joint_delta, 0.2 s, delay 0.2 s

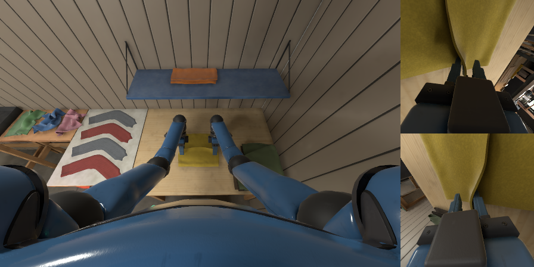R joints -13 28 54 7 -110 -76, 473 -96 32, -49 0 -87, 87 0 -49, 30. L joints -11 27 56 5 -111 -78, 474 121 33, -48 0 -88, -88 0 48, 30. Torso joints 726. Base. Head 0 58. Camera 101 0 857, 53 0 -85, 0 -100 0

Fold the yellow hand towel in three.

R485409669468553513500 L491416651479557507500 B500500500
